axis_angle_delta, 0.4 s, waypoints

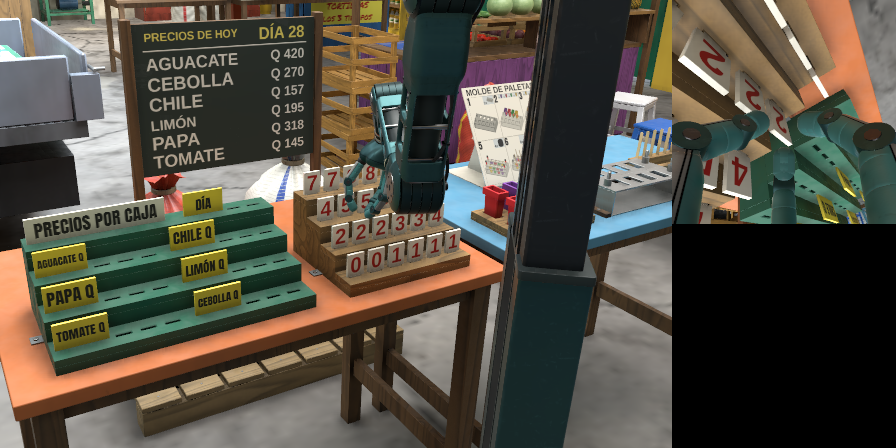R 212 -312 161, 28 22 -93, 36 88 31, 27, tips 0 -22 153, 18 11 152, -19 11 153. Base. Camera 60 1063 709, 14 -91 -39, -99 -16 2

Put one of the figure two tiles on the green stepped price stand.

position: -2.8 -5.7 0.1; rotation: -0.58 0.63 0.51 6.7; gripper: 2.7; thumb: 0.0 0.0 0.0; index: 0.0 0.0 0.0; middle: 0.0 0.0 0.0
base: 0.0 0.0 0.0
